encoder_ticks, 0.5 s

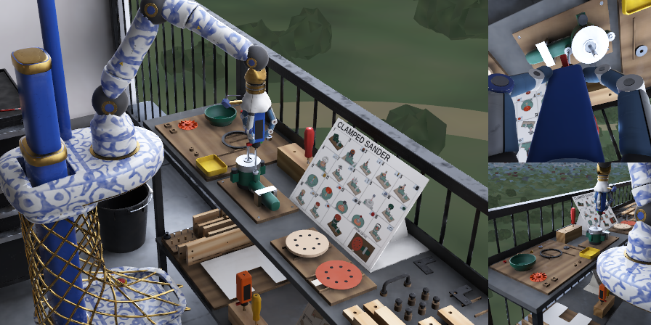R joints 23 22 -22 97 11 62 -90, 412 -294 223, 2 1 -100, 76 65 2, 41, tips 0 -32 145, 23 11 144, -24 12 144. Torso joints 515. Base. Camera -596 -2048 1298, 42 76 -50, 88 -48 0
2311,2304,1794,3153,2173,2755,1028,41,0,-32,145,23,11,144,-24,12,144,515,0,0,2048

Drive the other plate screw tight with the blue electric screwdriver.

2311,2306,1793,3155,2175,2751,1034,26,0,9,121,-10,-16,115,13,-16,110,515,0,0,2048
